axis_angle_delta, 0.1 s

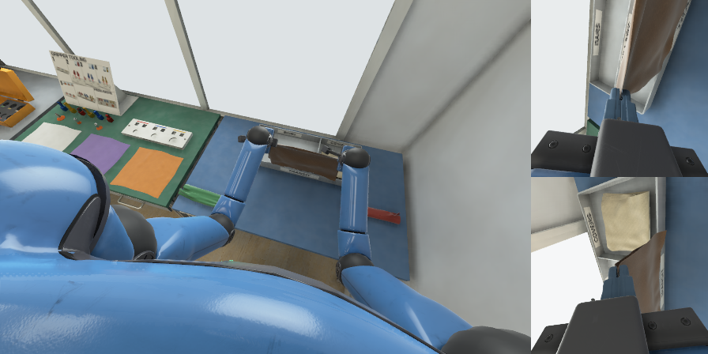R 657 -140 215, 60 0 -80, -80 -1 -60, 3. L 656 173 217, 61 0 -79, -79 0 -61, 3. Base. Camera 95 20 897, 49 15 -86, 29 -96 0

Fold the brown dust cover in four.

right position: 1.8 0.0 -0.1; rotation: 0.21 -0.66 -0.72 0.7; gripper: 0.0
left position: 1.9 0.0 -0.1; rotation: 0.30 -0.95 0.00 0.5; gripper: 0.2
base: 0.0 0.0 0.0
